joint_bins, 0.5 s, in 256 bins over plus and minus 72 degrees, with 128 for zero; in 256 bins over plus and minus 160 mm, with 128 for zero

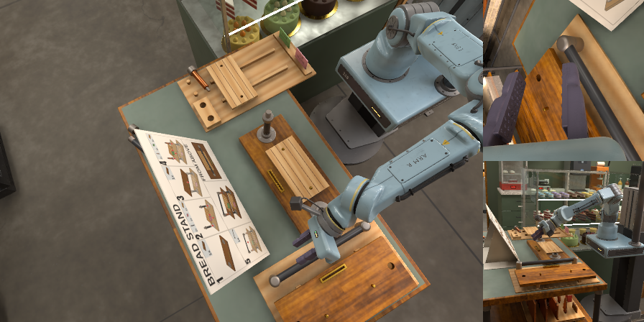R joints -65 59 -57 81 -110 -16 33, 700 367 158, 80 9 -59, -35 -73 -58, 37. Torso joints 522. Base. Camera 799 329 853, -11 -30 -95, -87 49 -5

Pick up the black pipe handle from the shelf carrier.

119 134 123 127 109 110 106 131 128 128 128 128
